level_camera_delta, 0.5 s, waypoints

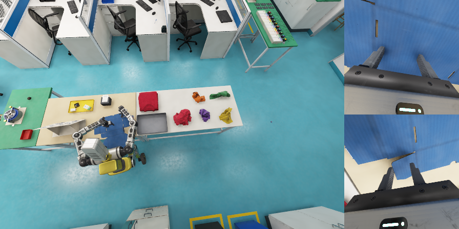R -624 1639 589, -13 99 -3, -95 -13 -27, 42. L -811 1667 425, 0 100 1, 96 0 27, 84. Base. Camera 1682, 3 94 34, 100 -4 0

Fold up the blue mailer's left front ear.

R466471491494500516499 L500516500500500500500 B500500500
